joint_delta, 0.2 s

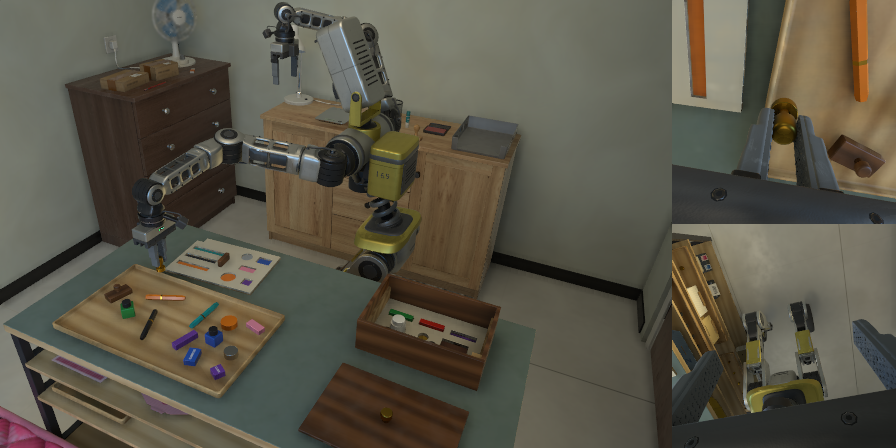R joints 156 15 -126 72 -29 103 -137, 390 -103 1246, 0 0 -100, 0 -100 0, 110. L joints 99 15 99 71 78 82 96, 376 602 909, 0 0 -100, -2 100 0, 19. Torso joints 357. Base. Camera -554 1466 1747, 36 -78 -51, -90 -44 4

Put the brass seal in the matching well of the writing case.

R500501500501500500500500 L542484464582476521433481
